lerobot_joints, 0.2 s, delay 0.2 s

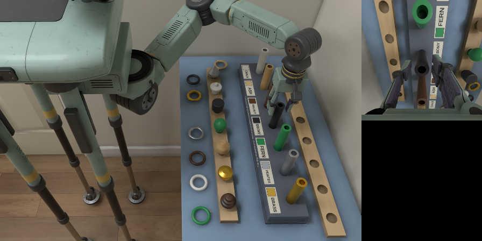R joints -57 108 77 107 69 96 36, 680 -1 142, 0 0 -100, -100 0 0, 45. Torso joints 619. Base. Camera 356 -656 901, 1 62 -78, 100 -1 0
{"j1.pos": -56.8, "j2.pos": 107.8, "j3.pos": 77.0, "j4.pos": 107.1, "j5.pos": 69.3, "j6.pos": 96.4, "j7.pos": 36.4, "grip.pos": 38, "t1.pos": 618.6, "forward.pos": 0.0, "left.pos": 0.0, "turn_left.pos": 0.0}

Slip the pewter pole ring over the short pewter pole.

{"j1.pos": -56.3, "j2.pos": 110.5, "j3.pos": 73.8, "j4.pos": 103.7, "j5.pos": 66.1, "j6.pos": 99.7, "j7.pos": 37.5, "grip.pos": 38, "t1.pos": 618.5, "forward.pos": 0.0, "left.pos": 0.0, "turn_left.pos": 0.0}
